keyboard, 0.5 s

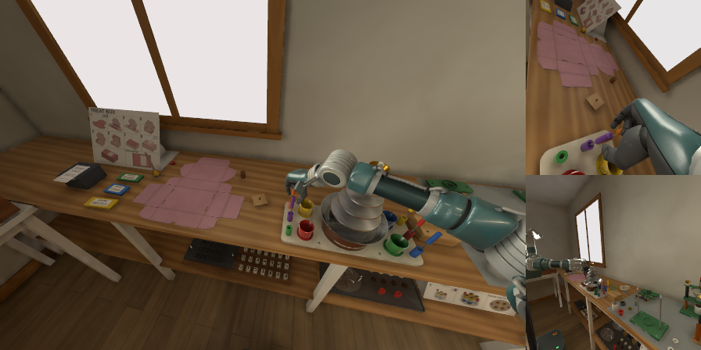R 107 460 411, -2 100 2, -55 -3 83, 18, tips 15 24 124, 15 71 125, 7 43 73, -10 39 64, -22 39 59. Base. Camera 607, 0 66 75, 100 0 0

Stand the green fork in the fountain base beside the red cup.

> d70 r51 w35 e4 ring 0 1 1
